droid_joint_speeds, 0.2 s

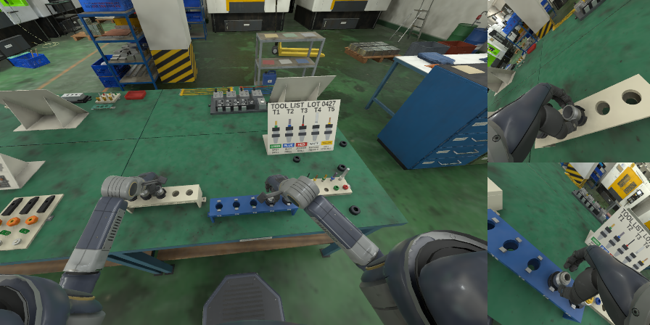R joints 75 32 -102 117 14 -75 31, 426 -151 147, 0 0 -100, 99 14 0, 36, tips 15 22 124, 24 72 125, 7 73 125, -10 43 59, -22 40 53. L joints 77 36 -79 96 24 -66 20, 503 333 124, 0 0 -100, -98 -17 0, 24, tips 16 -29 124, 24 -68 125, 6 -67 125, -10 -41 65, -21 -39 59. Torso joints 734. Base. Camera 110 -6 742, 64 -6 -77, -9 -100 0

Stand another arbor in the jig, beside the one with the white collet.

[0.00, 0.00, 0.00, 0.00, 0.00, 0.00, 0.00, 0.61, 0.000, 0.000, 0.000, 0.000, 0.000, 0.000, 0.000, -0.003, 0.005, 0.000, -0.010, 0.020, 0.000, 0.000, 0.000, 0.00, 0.00, 0.00, 0.00, 0.00, 0.00, 0.00, 0.91, 0.000, -0.007, -0.005, 0.000, 0.011, -0.005, 0.000, 0.008, -0.004, 0.001, 0.001, -0.007, 0.005, 0.000, -0.008, 0.000, 0.000, 0.000, 0.00]
